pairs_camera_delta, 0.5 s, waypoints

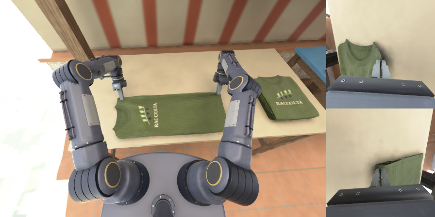R 364 -108 862, 3 83 56, 6 55 -83, 4. L -266 -71 840, 3 83 56, -5 -56 83, 4. Base. Camera 731, 0 -52 -86

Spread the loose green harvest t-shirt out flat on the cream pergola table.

R: position x=+0 y=-1 z=+26 rotation rx=+0.0 ry=+0.1 rz=-0.1 grip=-1 | L: position x=-2 y=+0 z=+26 rotation rx=+0.0 ry=-0.1 rz=+0.0 grip=+2
